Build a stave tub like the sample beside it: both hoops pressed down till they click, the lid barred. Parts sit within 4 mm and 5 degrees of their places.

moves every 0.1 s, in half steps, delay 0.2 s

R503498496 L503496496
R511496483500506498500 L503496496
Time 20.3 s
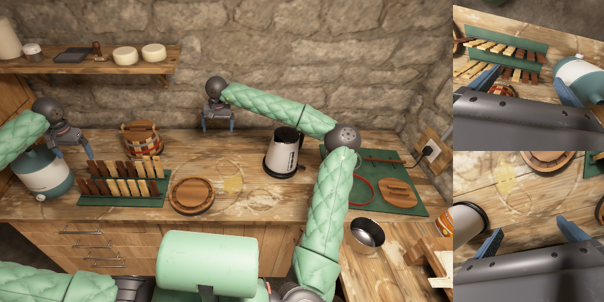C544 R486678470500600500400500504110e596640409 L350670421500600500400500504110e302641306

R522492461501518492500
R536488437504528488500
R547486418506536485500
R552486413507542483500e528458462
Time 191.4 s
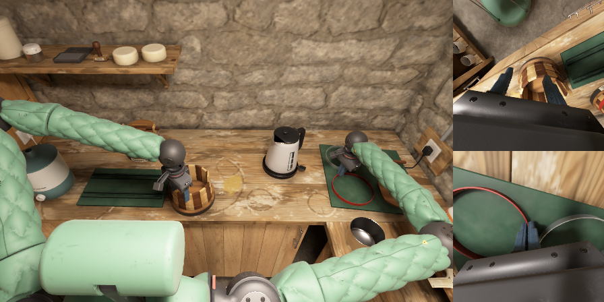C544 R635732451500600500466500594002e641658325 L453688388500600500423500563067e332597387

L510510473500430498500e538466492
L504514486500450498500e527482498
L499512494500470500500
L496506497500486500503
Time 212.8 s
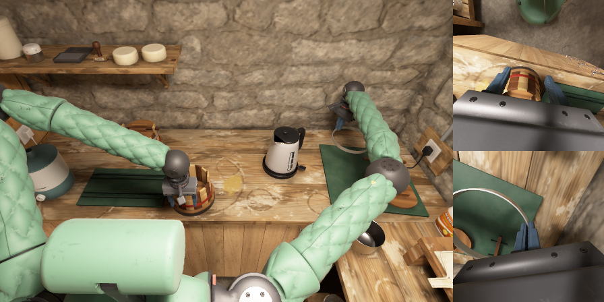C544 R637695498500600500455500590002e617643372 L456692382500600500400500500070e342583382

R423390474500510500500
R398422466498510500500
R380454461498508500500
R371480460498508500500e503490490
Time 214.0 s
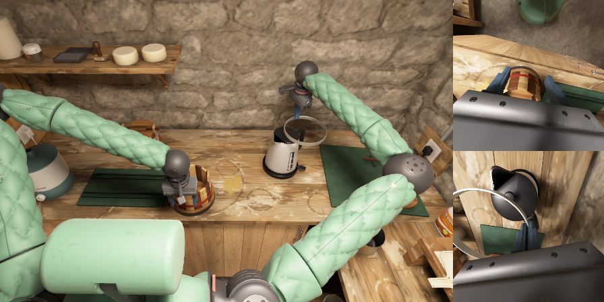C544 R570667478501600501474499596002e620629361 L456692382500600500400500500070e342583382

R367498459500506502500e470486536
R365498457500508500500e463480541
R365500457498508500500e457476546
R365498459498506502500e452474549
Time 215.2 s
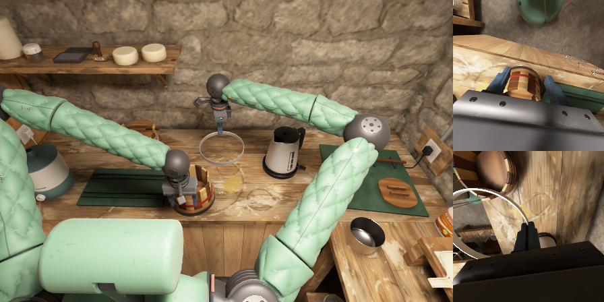C544 R485667452500600500491500600002e593611383 L456692382500600500400500500070e343583382

R390550465500508500500e422500557 L500498502
R421572476498508502500e439518551 L501498522
R456582485498506502500e463532541 L499498544
R481572493500504502500e481534530 L500498553
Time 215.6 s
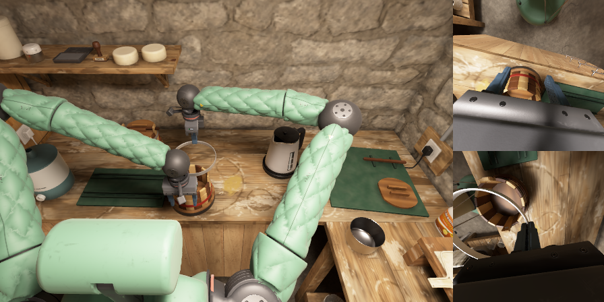C544 R460675444500600501497499600002e577606393 L456692382500600500400500500070e343583383

R495552495 L501498547
R499530496500502500500 L500496528
R499510496 L498496512
R499500496
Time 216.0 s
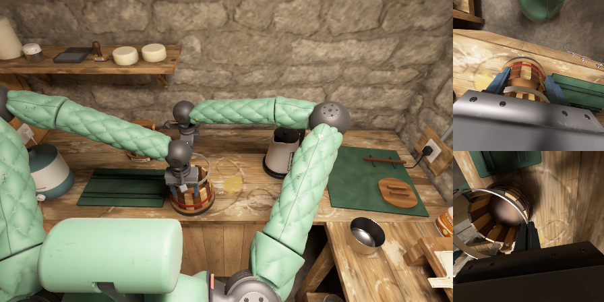C544 R456690444500600500500500600002e572611398 L456692394500600500400500500070e341586385

hold
R498498498
hold
hold
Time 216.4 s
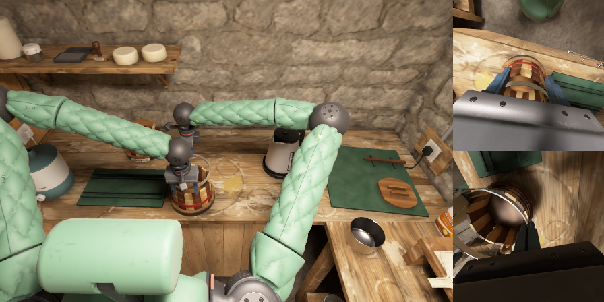C544 R456691443500600500501500600002e572611399 L456692394500600500400500500070e341587385

hold
hold
R498496498
L498498498
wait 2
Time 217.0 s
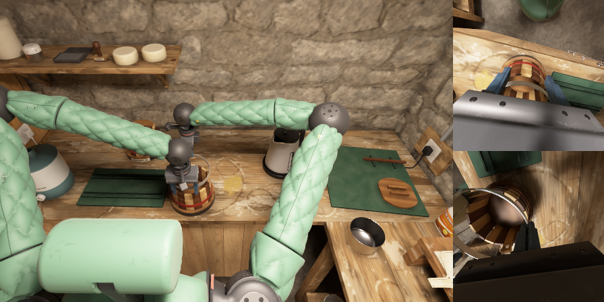C544 R456691443500600500501500600002e572611399 L456692394500600500400500500070e341587385

hold
R496500497 L498504500504500499500
R497502495 L499510504506502499500
R499502496 L499508506
R499502496 L499506508502500500500
R499510496500500500500 L499514508
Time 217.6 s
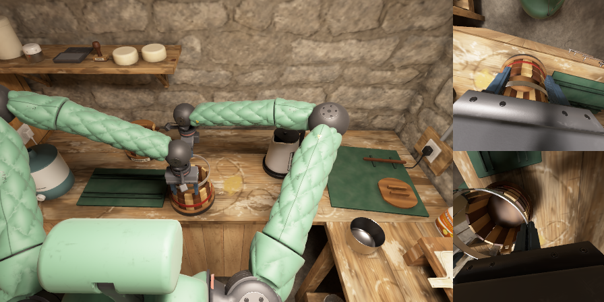C544 R456692443500600500501500600002e572612399 L456694395500600502400500500070e342587385

R499520496502500500500 L497524508502500500500
R499526496 L497530506504500501500e510514516
R499524494502500500500 L499528506e512512516
R498512490 L499514506
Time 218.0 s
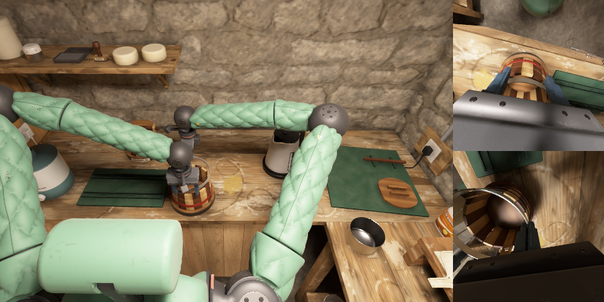C544 R456694443500600501501499600002e572613400 L456696397500600503400500500070e343588387

R498502486 L498502510
R496498483 L498496512
R495498481 L498496514
R495498479 L500494516
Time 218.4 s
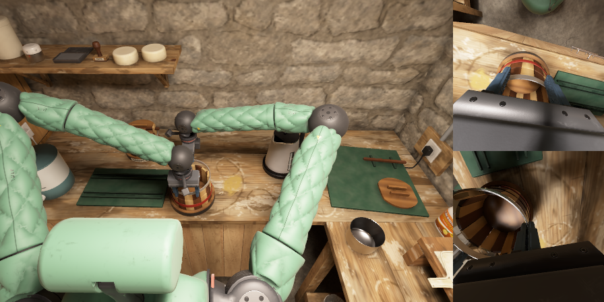C544 R457698443499600503501497600002e573614400 L456701399500600504400500500071e344589388

R497500479494498501510 L500494516
R497500479494498501508
hold
hold
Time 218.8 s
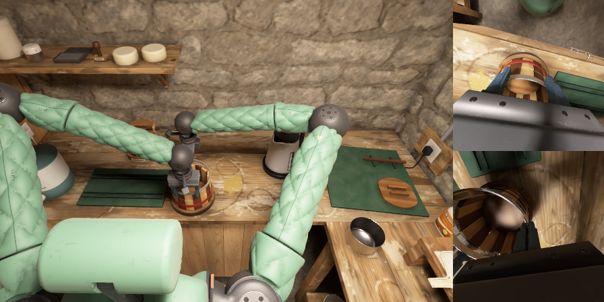C544 R457698443499600505501495600002e573614400 L456702399499600503400499500070e344590389

R495498483494500499500
L499494508
R495498481494500499507
R497498481 L499494508
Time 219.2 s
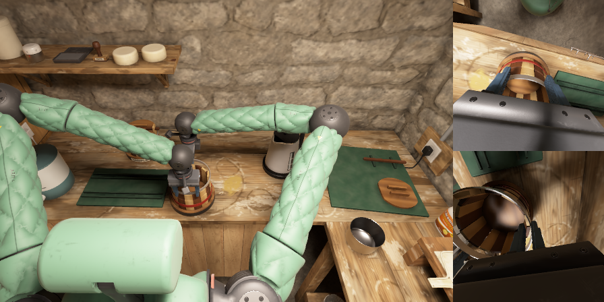C544 R457698442499600505500495600012e573614400 L456702399499600503400499500071e344590389

R497498481
hold
hold
R496500487 L499498506
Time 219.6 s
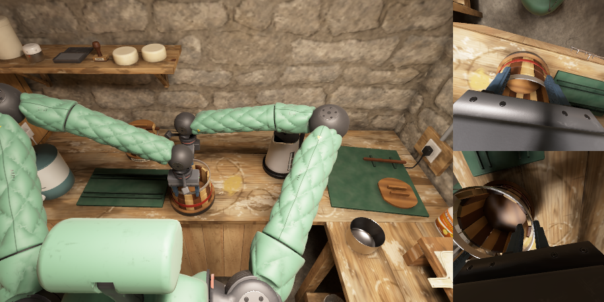C544 R457699441500600504500496600021e573614400 L456702399500600503400500500070e344590389

R496504487 L499500506
R496506487 L499502506
R496504487 L499502506
R496502487
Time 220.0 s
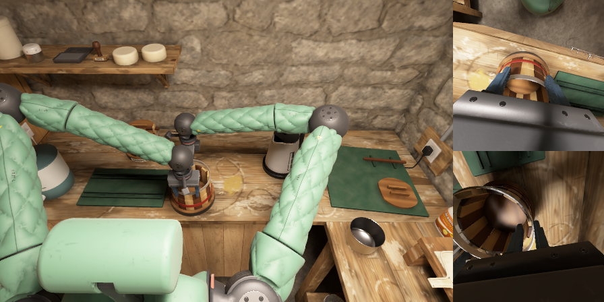C544 R456699441500600504500496600021e573614400 L456702399500600503400500500071e344590389

hold
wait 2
R496498487498500502500 L499496506
R496500485
R498502486 L499500506
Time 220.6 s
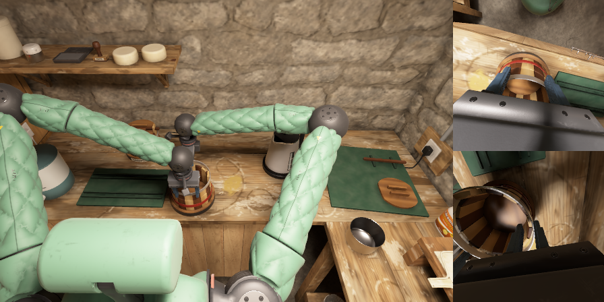C544 R456700441500600504500496600021e573615400 L456703399500600503400500500071e345591389

R498506488e491508509 L499504506
R496508489 L499506508
R495506491 L500504510
R496508489 L501504508
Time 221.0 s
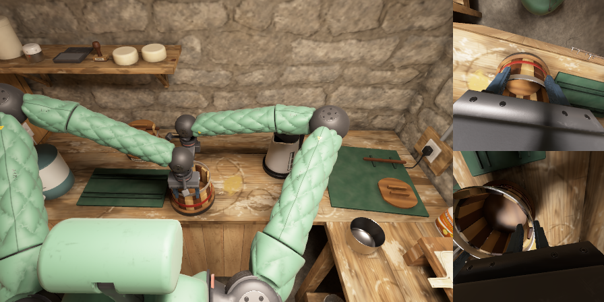C544 R457701441499600504500496600021e573615400 L456704399500600503400500500071e345591390

R498510488 L501506506
R498516488494500499500 L499508506502502500500
R496520487490500500500 L499508506498500500500
R496524487488500500500 L499510508496500499500
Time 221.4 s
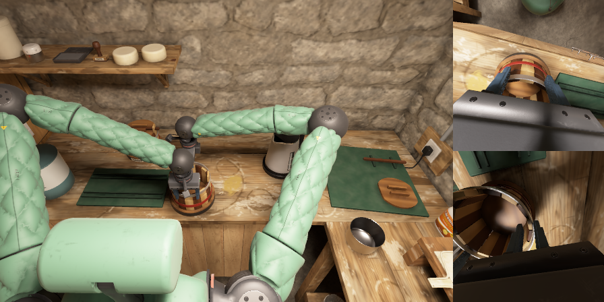C544 R456703441499600504500496600021e573616401 L456706399500600503400500500071e346592391

R496524489490500500500 L499512508498500500500
R496518487 L499510508e504514511
R498512488 L499508506e505510509
R498506486 L499504506e501510508
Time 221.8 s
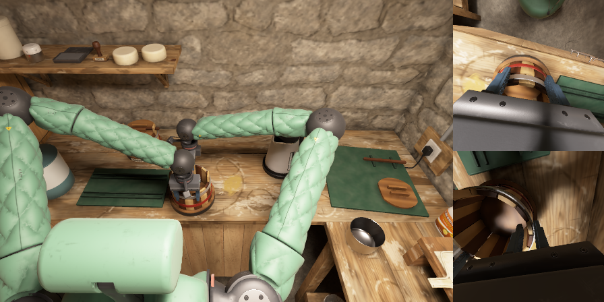C544 R456708441499600500500500600021e573619402 L456709399499600500400499500071e346595393

R496504487 L499500504e497512508
R496500497498500498500 L498498498502500498500e499508504
R497498506501500496500 L499496492
hold
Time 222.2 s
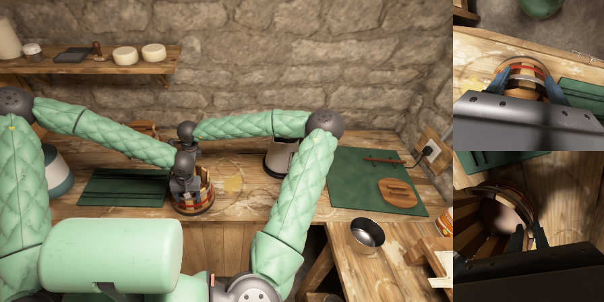C544 R457710441498600499500501600021e573620403 L456712399499600499400499500071e346596394

R498492500 L499492494
R499486496500500500500 L498482498
R499482496 L498474500
R499486496 L498480500
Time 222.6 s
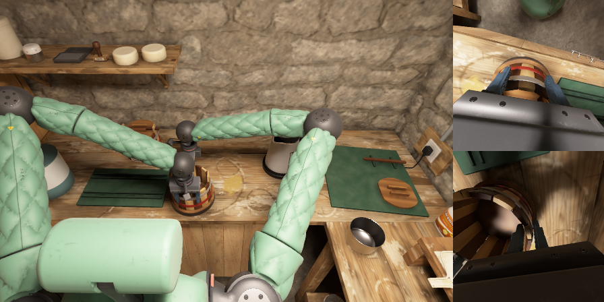C544 R456710442500600500500500600019e571620403 L456711398500600500400500500070e347595393

R498490498 L498490498
L498496498
hold
hold
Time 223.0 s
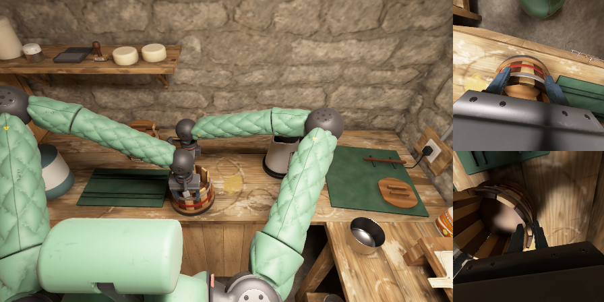C544 R456708441500600500500500600019e572619403 L456708398500600500400500500070e345594392

hold
R497496493 L498496502
R497498491 L499496508
R497500491e491502505 L499498506
R497502495 L498502502
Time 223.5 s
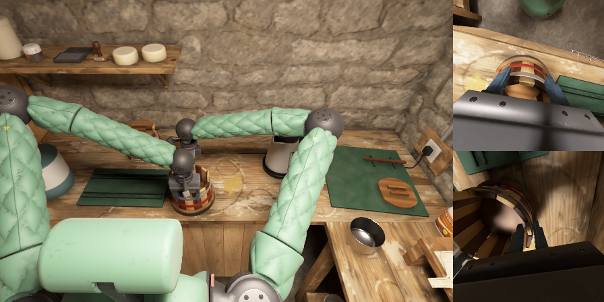C544 R456708441500600500500500600019e572619403 L456708399500600500400500500070e345594392

R498504498 L498506500
R498506498 L498508498
R498508498 L498508498
R498512498 L498510498
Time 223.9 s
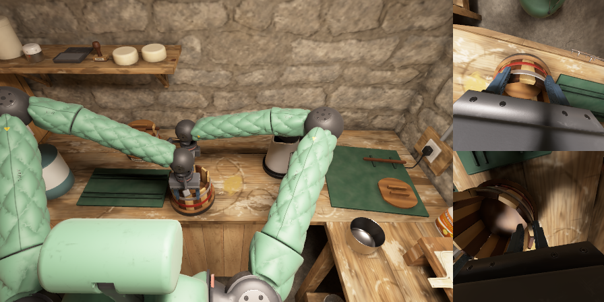C544 R456709441500600500500500600019e571618403 L456708400500600500400500500070e345595392

R498516498 L498514498
R498518498 L498516498
R499518496
L498516498
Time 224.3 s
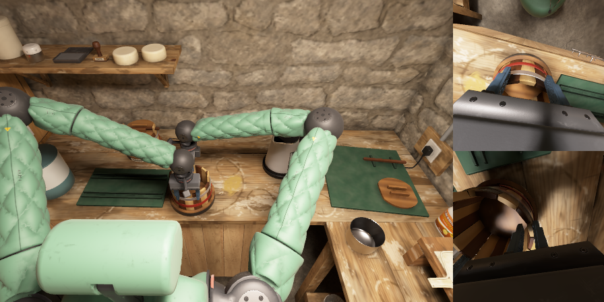C544 R456709441500600501500499600019e571619403 L456709400500600501400500500070e345595393

hold
hold
R499510496 L498508498
R499500496 L499498496e499504504
R498494498 L499492496
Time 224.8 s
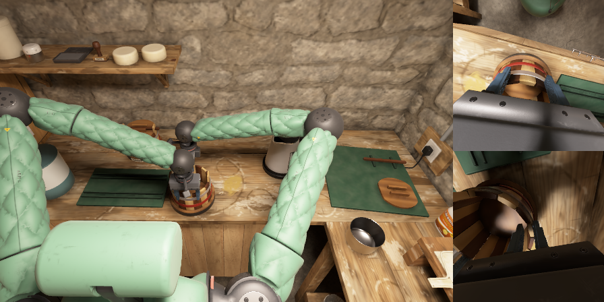C544 R456709441500600501500499600019e571619403 L456709400500600501400500500070e345595393

R498490500 L499488494
R498484500 L498482490
R498476500 L498478488
R498460498 L498464490
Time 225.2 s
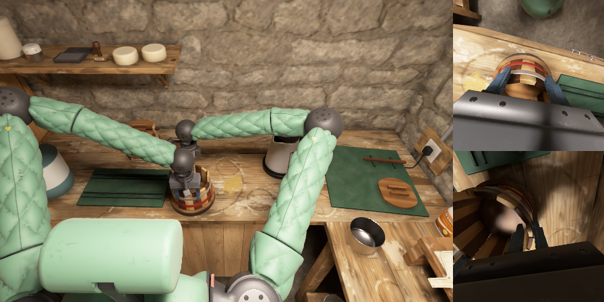C544 R456709441500600500500500600019e571619403 L456708400500600500400500500070e345594392

R507444497500500500503 L497444495
R543444495e535488473 L488416500e468480471
R584458491500502500505e568498454 L475396504e451476460
R617474488e592514441 L448398512e425486450
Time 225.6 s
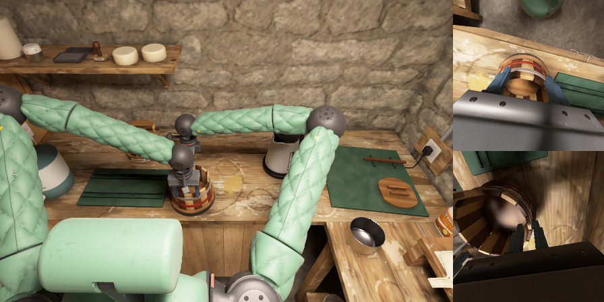C544 R457701441500600500500500600019e573616401 L456701399500600500400500500070e343591389

R627490487500502500503e599528436 L420416518501500496500e403500445
R617498490e586532440 L412452523498500484500e380526441
R603500489500502498500e573530444 L411478527499500469500e361562444
R597500491e567532446 L409490525500500464500e359580440
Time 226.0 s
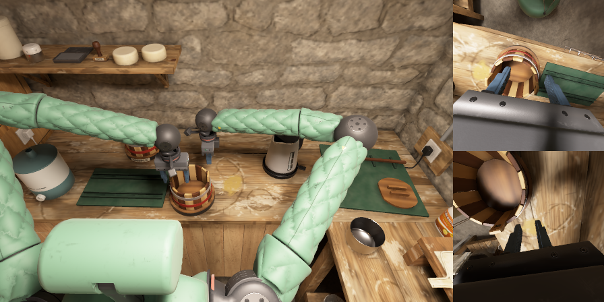C544 R480695440499600500501500600027e593617387 L446680401501600500400501500070e327586376

R599498491498502498500e566534441 L409494525500500462500e364588435
R603498487498502500505e564534439 L414496521500500460500e373602432
R613498487500502500500e563538433 L418494522500500462500e385610432
R627498487500502498503e566544423 L413494523500500464500e396614427
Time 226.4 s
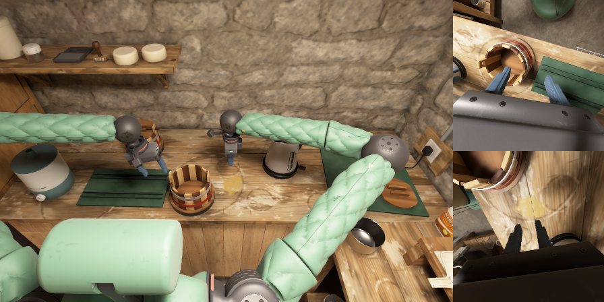C544 R502695438500600500503500600027e610623372 L426677407527596500404527500070e296601361

R632498486e561548420 L432504518500500472500e429590447
R636498486500502498503e557550418 L455514513499498480500
R635498488e551550419 L481516505500500488500
R633500490500502500500e542550425 L498510500
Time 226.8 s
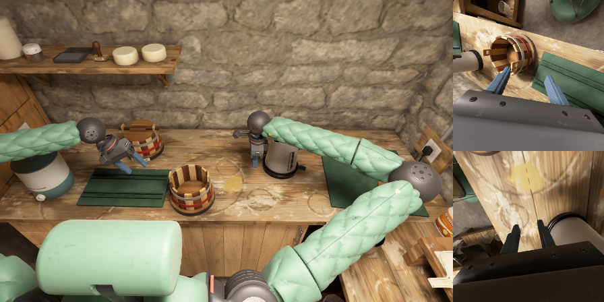C544 R529695436500600500504500600035e625633354 L409677412551586500414551500070e274623344

R631500488e535548429 L502504498500500498500
R634498486500502498505e528546434
R631496488500502498500e524546439
R629494487500502498500e519544444
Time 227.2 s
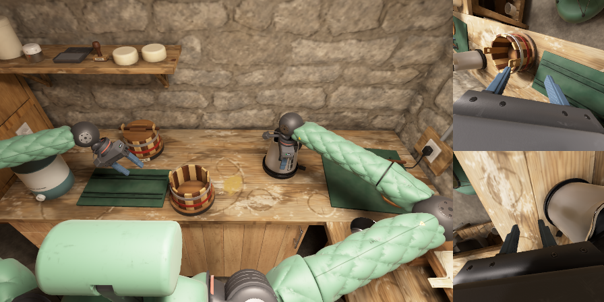C544 R558696434499600500505500600038e637645334 L407680413556583500417556500070e271628342

R627496487e516542446
R633496488500502498505e512536451
R631496488
R629496487500502498503
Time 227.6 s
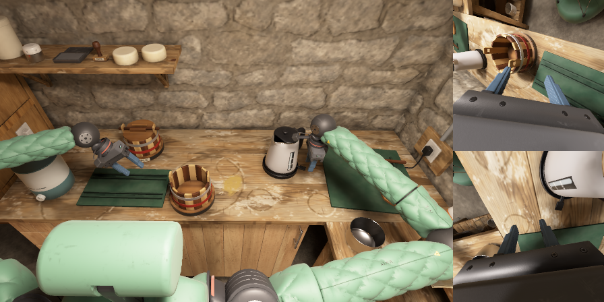C544 R587696431499600500507500600043e642656318 L407680412557582500418557500070e271628342

R631496488
R629494487500502498500
R629494487
R629496487500502498505
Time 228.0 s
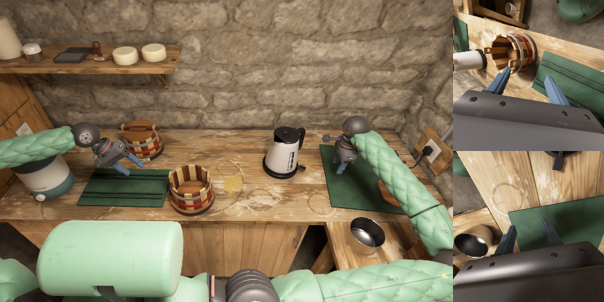C544 R616696429499600500508500600051e644664308 L407680413556583500417556500070e271628342

R633494488500502498500
R633494488500502498503
R629494489500502498500
R629496489500502498503
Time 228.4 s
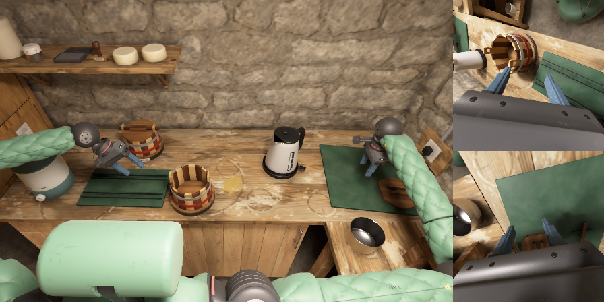C544 R642696427499600500509500600056e645668303 L407680413556583500417556500070e271628342

R625508491500502498500
R621528490500502498503
R592554492500502498500
R561578497
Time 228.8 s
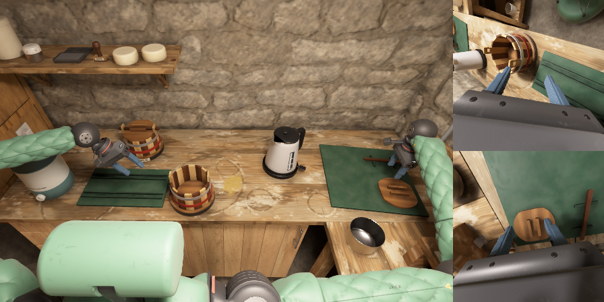C544 R671696425499600500511501599062e644666304 L407680413556583500417556500070e271628342

R531574499503502496500
R510556500
R500532498
R496516499 L496498497
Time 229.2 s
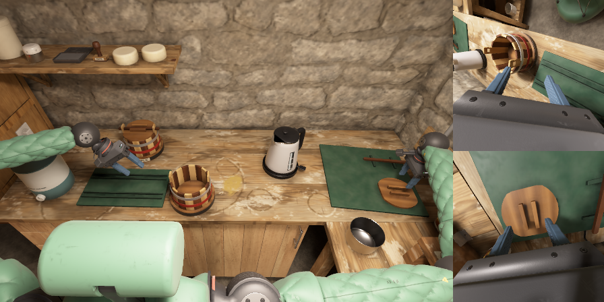C544 R689711423499600499512501599065e644666305 L407680413556583500417556500070e271628341

R496504499500500500500
hold
hold
hold
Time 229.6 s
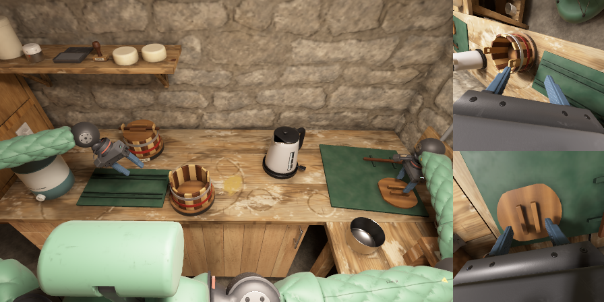C544 R690718423500600500513500599065e644667305 L407680413556583500417556500070e271628341

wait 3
R496494497
hold
hold
R500516498500500500496
R502536498500500500492
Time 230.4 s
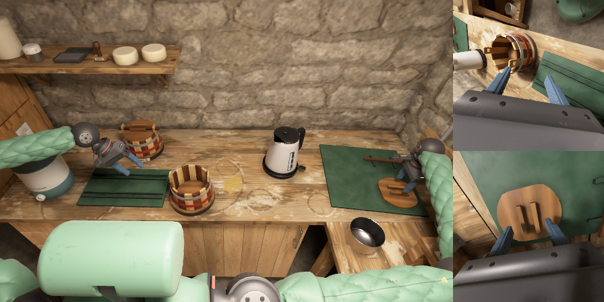C544 R690718424500600500512500599065e644667305 L407680413556583500417556500070e271628341

R502542498
R500538498
R498530498
R498518498
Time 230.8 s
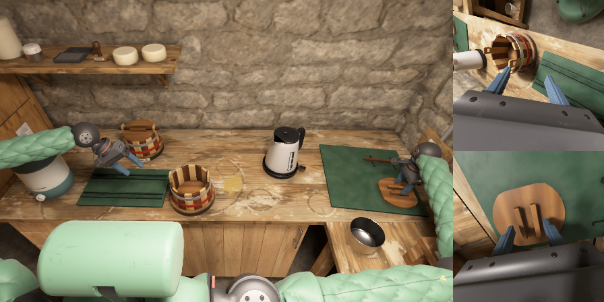C544 R691725424500600500513500599057e644667305 L407680413556583500417556500070e271628342

R497506495
hold
R498496498
R498496500500502498460
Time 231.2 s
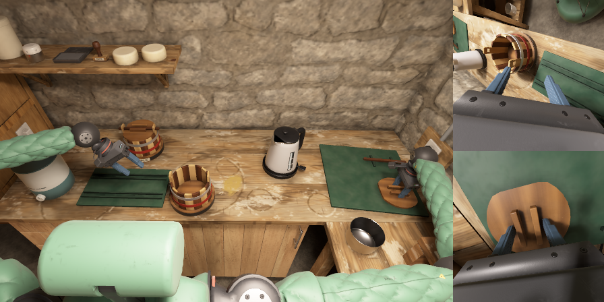C544 R691730424500600500512500599057e644667305 L407680413556583500417556500070e271628341

R498496498500502498460
R498494498500500500460
R498494498500500500460
R498494498500500500490
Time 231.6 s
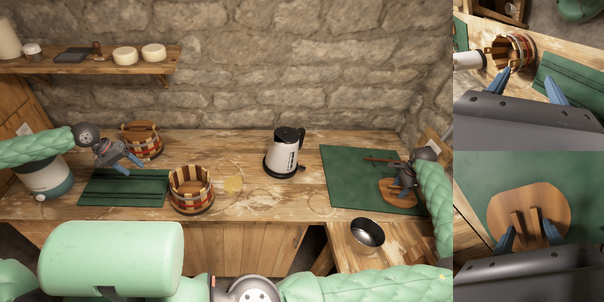C544 R691730424501600500513500599056e644667305 L407680413556583500417556500070e271628341

R498494498500500500490
R498494498500500500490
hold
hold
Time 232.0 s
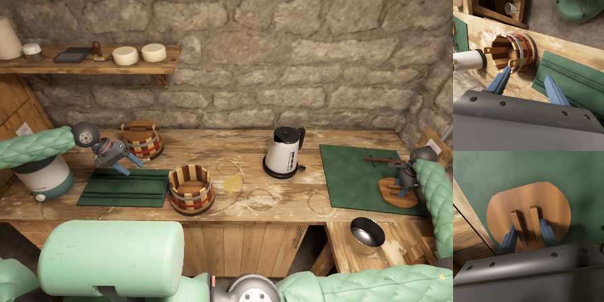C544 R691730424500600500513500599045e644667305 L407680413556583500417556500070e271628341

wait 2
R496468497
R496436497
R496400497500498500500
R492378497
R478368499500498500500
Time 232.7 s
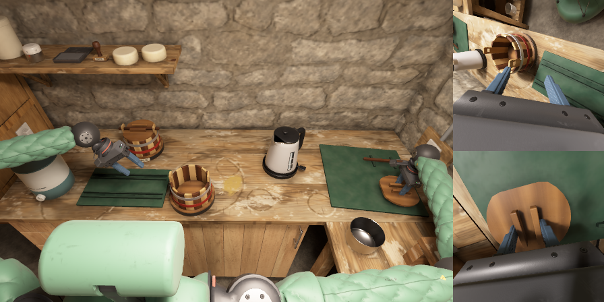C544 R691726424500600500513500599045e644667305 L407680413556583500417556500070e271628341

R460368500500498500500
R429392499500498500500
R401414499500496500500
R381448498
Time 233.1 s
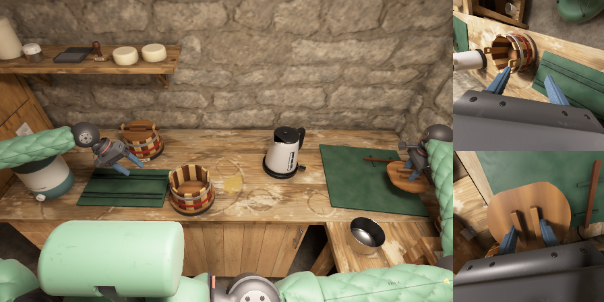C544 R686698424500600500512500599045e644665306 L407680413556583500417556500070e271628341

R367470498
R363488497500498502500
R361494499
R363498499500498502500
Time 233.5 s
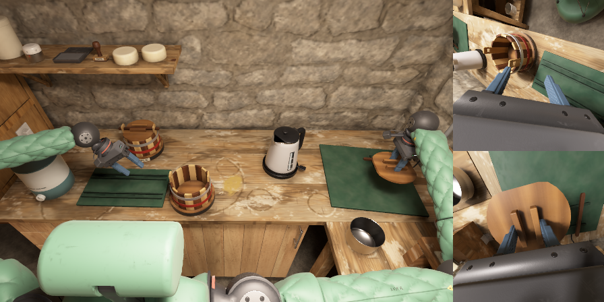C544 R663686423501600500510500599045e645665303 L407680413556583500417556500070e271628341

R363498497
R361498497500498502500
R361496497
R359496499500498500500
